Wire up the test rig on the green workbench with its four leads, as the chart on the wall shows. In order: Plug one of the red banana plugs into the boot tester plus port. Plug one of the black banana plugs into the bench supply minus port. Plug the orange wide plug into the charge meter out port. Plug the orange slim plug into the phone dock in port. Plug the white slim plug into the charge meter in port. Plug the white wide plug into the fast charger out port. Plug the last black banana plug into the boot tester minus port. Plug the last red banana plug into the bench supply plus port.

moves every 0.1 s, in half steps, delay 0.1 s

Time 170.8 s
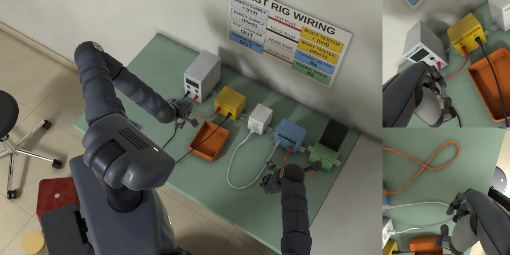C559 R557855418464551578514586450011t518529606i517566607m506543574r490541566l479539560e557789317 L482866477500600500460500408009t517470606i518436608m507456574r490459566l479461560e413769475

L445434481498478501500
L454448485498482501500
L468464488500488500500
L484482493500494500500
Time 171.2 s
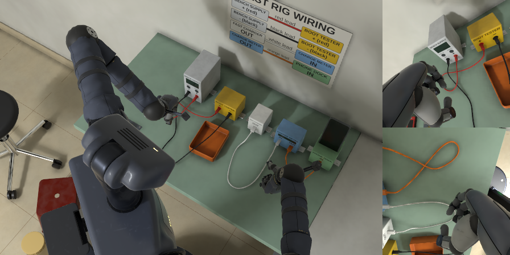C559 R557855418464551578514586450011t518529606i517566607m506543574r490541566l479539560e557789317 L471853473500600500474500404009t517470606i518436608m507456574r490459566l479461560e412752476

hold
hold
hold
hold
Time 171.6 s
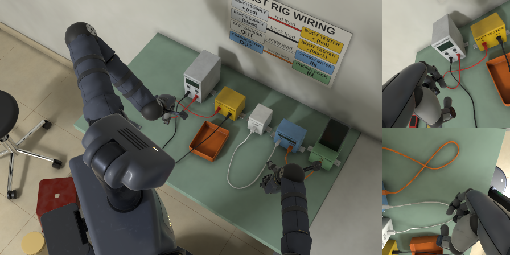C559 R557855418464551578514586450011t518529606i517566607m506543574r490541566l479539560e557789317 L470852473500600500475500403009t517470606i518436608m507456574r490459566l479461560e411749476

hold
hold
hold
hold
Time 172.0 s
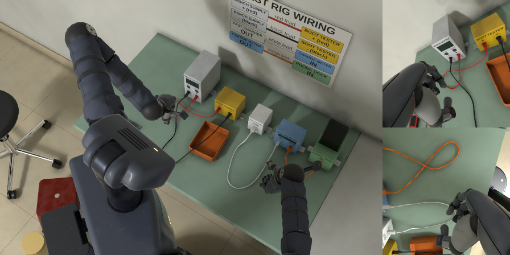C559 R557855418464551578514586450011t518529606i517566607m506543574r490541566l479539560e557789317 L470852473500600500475500403009t517470606i518436608m507456574r490459566l479461560e411749476

hold
hold
hold
hold
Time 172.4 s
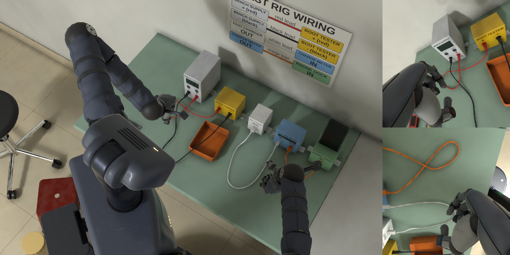C559 R557855418464551578514586450011t518529606i517566607m506543574r490541566l479539560e557789317 L470852473500600500475500403009t517470606i518436608m507456574r490459566l479461560e411749476

done
